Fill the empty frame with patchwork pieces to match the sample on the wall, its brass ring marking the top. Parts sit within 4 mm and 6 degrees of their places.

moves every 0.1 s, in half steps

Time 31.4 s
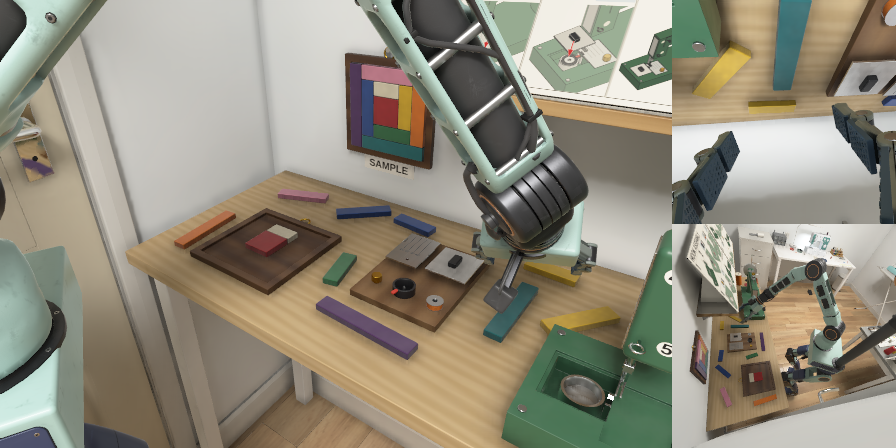C530 R565595386535569563409509540098e484480331

R572544573506530507500
R572544573506530507500
R565538568505526504500
R556530558506522502500
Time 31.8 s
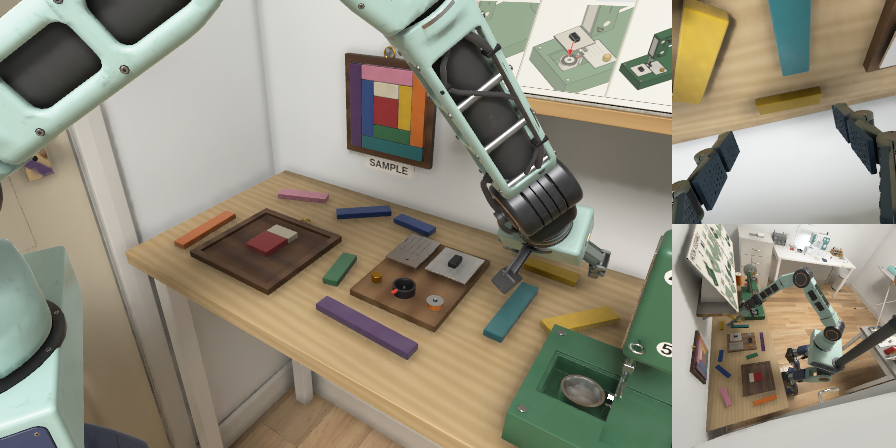C530 R581606402544569558420501560098e493492340

R542520545504516502500
R528510533503510499500
R516502519
hold
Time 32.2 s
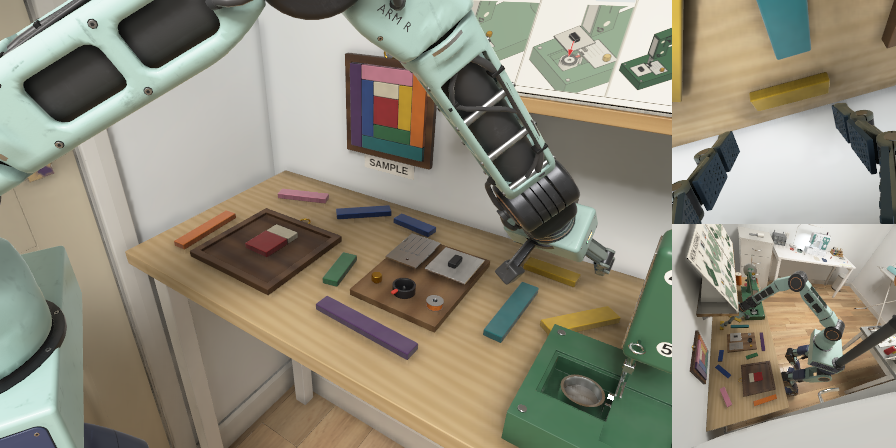C530 R587608407547568556424500565098e496499344

hold
hold
R488504508
R478510512
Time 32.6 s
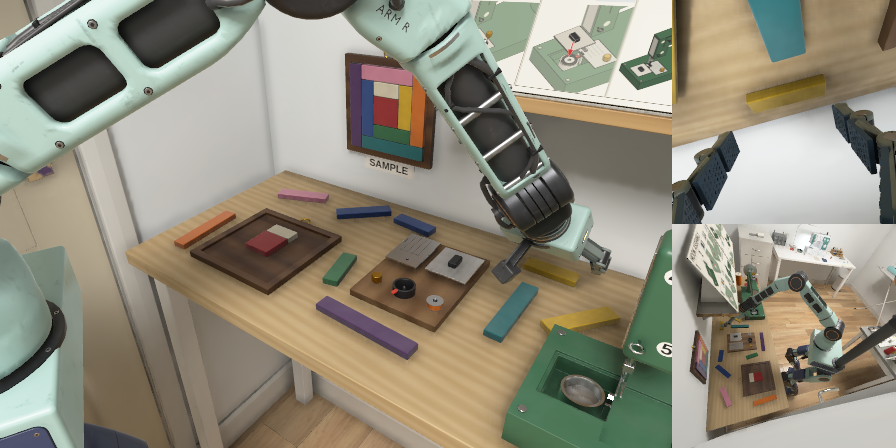C530 R585609409548568556424500565098e496498344

R484516513
R499520508
R507524509
R507524509
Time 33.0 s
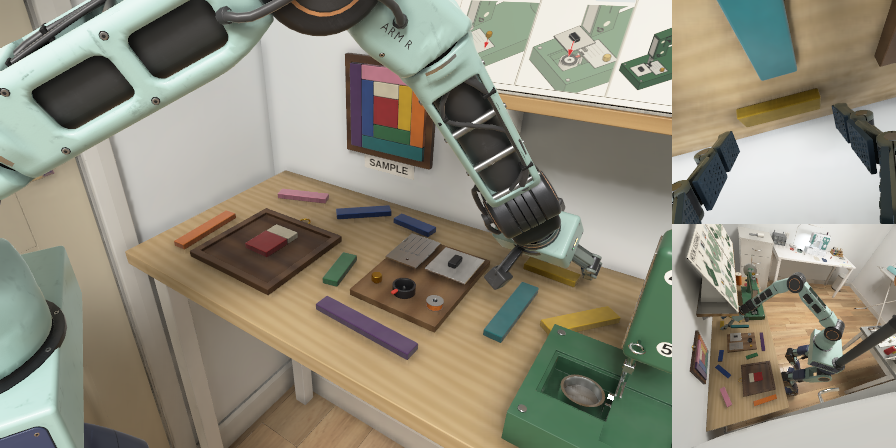C530 R585613411548568556424500565098e497501345

R506520507
R505514504
R503508503
hold
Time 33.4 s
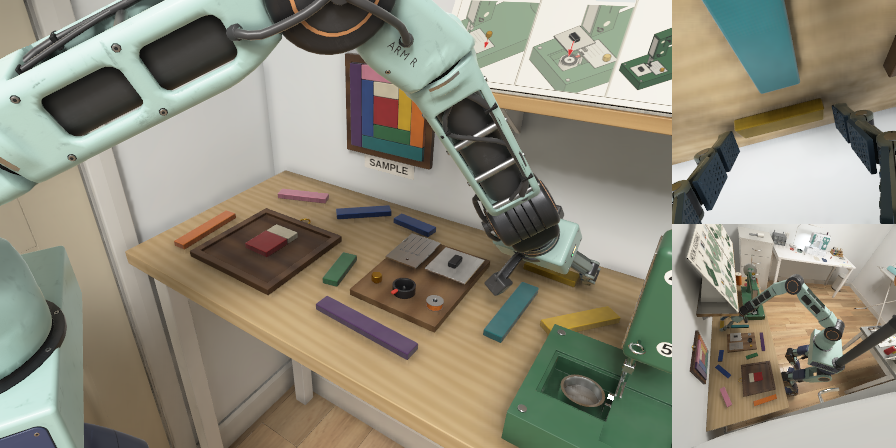C530 R586616412548568556424500565098e499504346

R502500501
hold
hold
R500500500500502500480
